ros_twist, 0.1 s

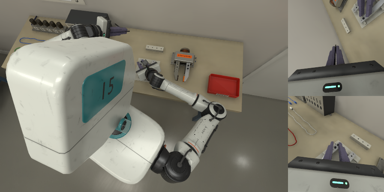R 443 180 54, 42 70 -58, 86 -52 0, 21. L 499 311 208, 78 -23 -58, -58 6 -81, 4. Base. Camera 95 -133 846, 21 21 -95, 54 -84 -7

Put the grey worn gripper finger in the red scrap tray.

right_twist: {linear: {x: 0.021, y: -0.103, z: 0.062}, angular: {x: -0.07, y: 0.06, z: -0.35}}
right_gripper: {position: 0.039}
left_twist: {linear: {x: 0.000, y: 0.000, z: 0.000}, angular: {x: 0.00, y: 0.00, z: 0.00}}
left_gripper: {position: 0.000}
cmd_vel: {linear: {x: 0.000, y: 0.000}, angular: {z: 0.00}}
